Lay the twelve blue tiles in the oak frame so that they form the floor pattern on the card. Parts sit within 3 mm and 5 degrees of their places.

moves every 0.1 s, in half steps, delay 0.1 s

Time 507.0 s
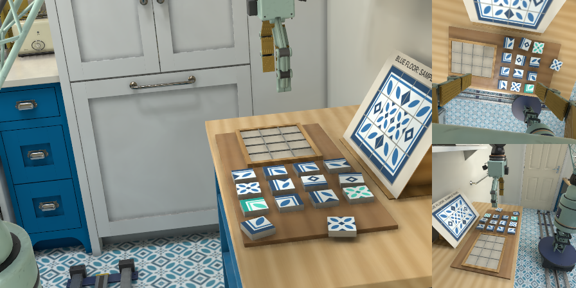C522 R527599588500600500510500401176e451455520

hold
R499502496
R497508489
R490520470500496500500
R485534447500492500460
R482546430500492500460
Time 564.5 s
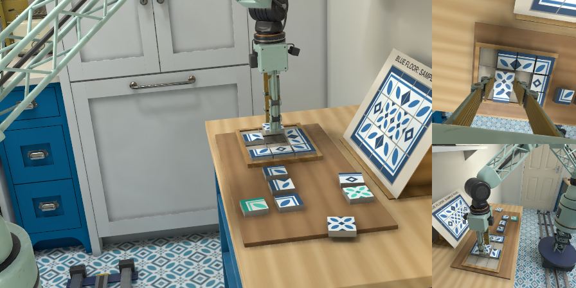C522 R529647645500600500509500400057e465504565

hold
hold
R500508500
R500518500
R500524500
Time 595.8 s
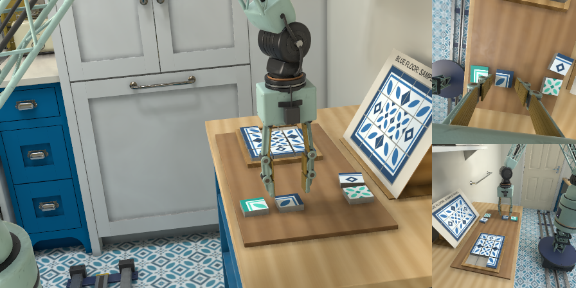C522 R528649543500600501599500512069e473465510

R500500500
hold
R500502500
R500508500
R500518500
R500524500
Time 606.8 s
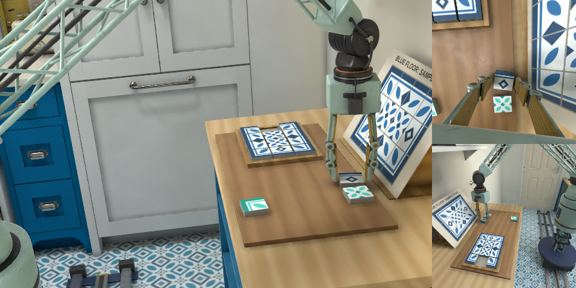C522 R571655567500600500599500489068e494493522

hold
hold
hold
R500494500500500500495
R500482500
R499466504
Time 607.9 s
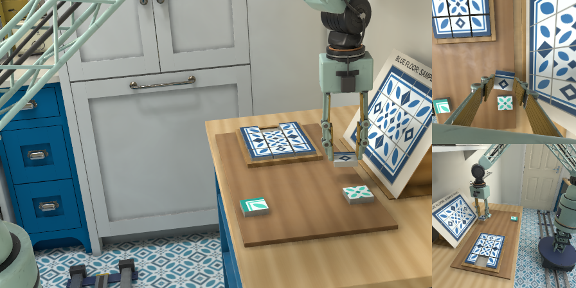C522 R567642576500600501600500491057e488487523

R457498596500494500500
R456500597502494501500
R456498597502494501500
R455500595502494501500
R455500595504494501500
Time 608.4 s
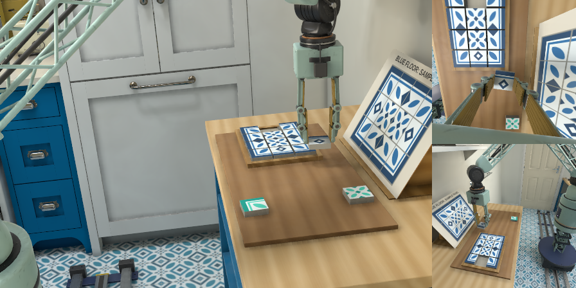C522 R555641603500600498600500496057e480491539

R457502596504494501500
R457500596502494501500
R457500596502494499500
R457500596502494499500
R457498596504494499500
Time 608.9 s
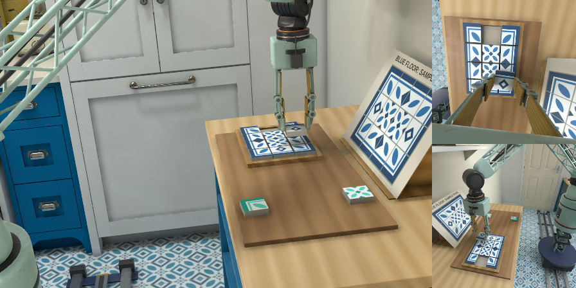C522 R542641629500600498600500502057e473498554

R457500596504494501500
R457502594502494501500
R459506586502494499500
R465512575504496499500
R476516553504496499500
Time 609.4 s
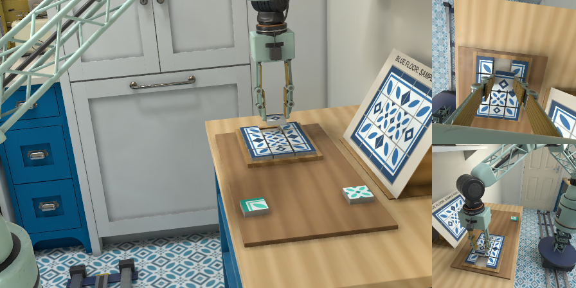C522 R531642654500600498600500507057e466509568

R486520531
R493518515
R499514504
R500508500
hold
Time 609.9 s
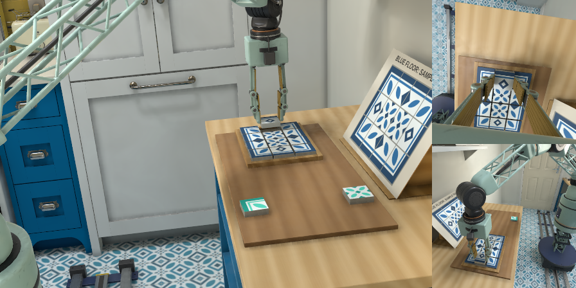C522 R528646661500600500600500509057e464515573

hold
hold
R501506498
R501514498
R500520500
R500518500
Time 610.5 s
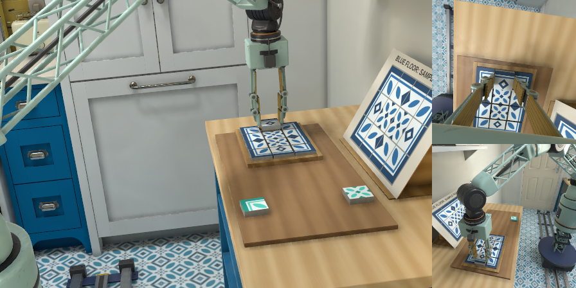C522 R528649660500600500600500509057e464516573

R500514500
R500510500
hold
R500502500
hold
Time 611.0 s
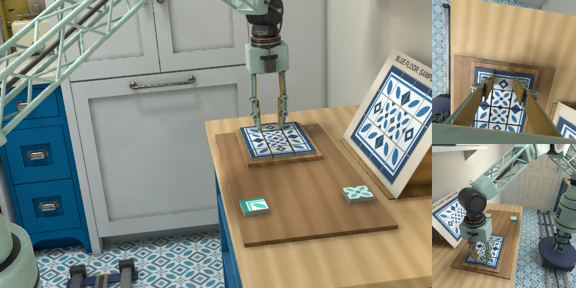C522 R528652660500600500600500509057e465517574

hold
R500500500500500500512
hold
hold
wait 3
R500496500
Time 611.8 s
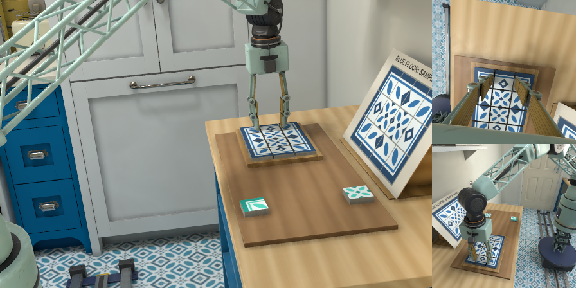C522 R528652660500600500600500509069e465517574

R500488500
R499470498
R493446494
R485426481500500500540
R473420465499500502540
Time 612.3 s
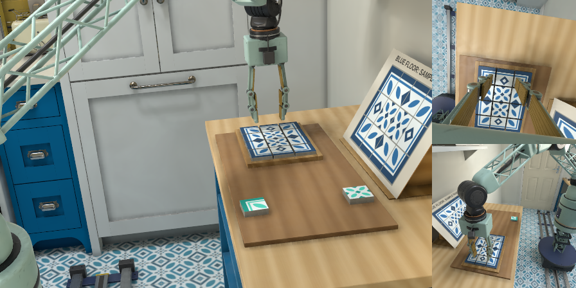C522 R527643659501600501600499509069e463513572

R464420452499500502540
R460422446498500501540
R460432446498500501540
R466448454497500503540
R475464465495500503540
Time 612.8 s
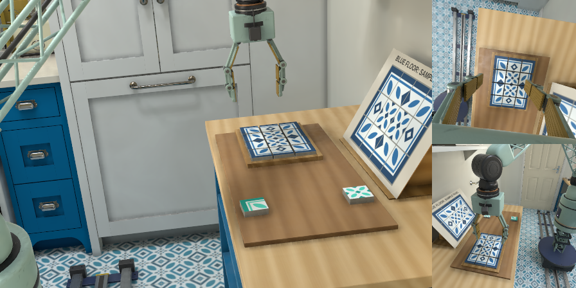C522 R517623646501600502600498509131e455488560

R486482483495500503538
R493496494
hold
hold
R500500500
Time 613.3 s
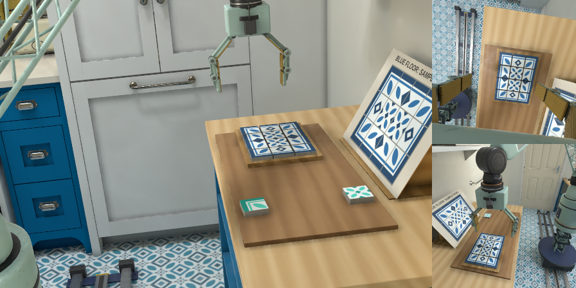C522 R514619642500600500600500509176e452482557

hold
hold
hold
hold
hold
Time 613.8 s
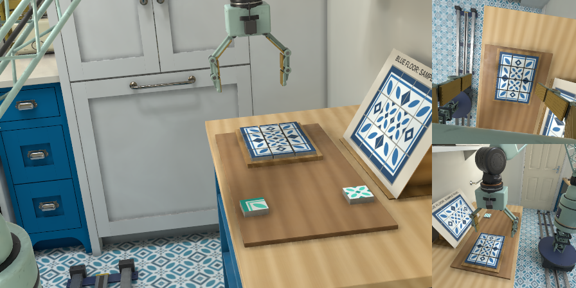C522 R514619642500600500600500509176e452483557

hold
hold
hold
hold
hold
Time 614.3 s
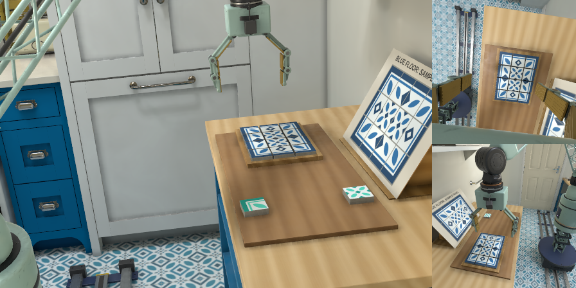C522 R514619642500600500600500509176e452483557

done
